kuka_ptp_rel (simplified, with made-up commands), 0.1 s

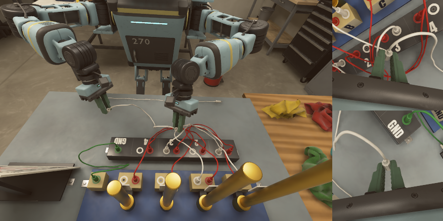R joints 123 39 -99 101 -89 70 -1, 546 -141 146, 22 19 -96, 89 -44 12, 12. L joints 123 30 -103 93 -104 69 23, 611 138 133, 41 -2 -91, -63 -73 -26, 12. Torso joints 437. Base. Camera 919 75 593, -64 3 -76, -1 100 5

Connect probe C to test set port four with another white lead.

R: PTP_REL {A1 -1.39, A2 -1.89, A3 1.55, A4 -2.85, A5 -0.75, A6 -3.53, A7 1.32}
R: GRIP(0.3)
L: PTP_REL {A1 -1.24, A2 -1.12, A3 1.17, A4 -3.01, A5 -2.34, A6 -2.96, A7 3.10}
L: GRIP(0.3)
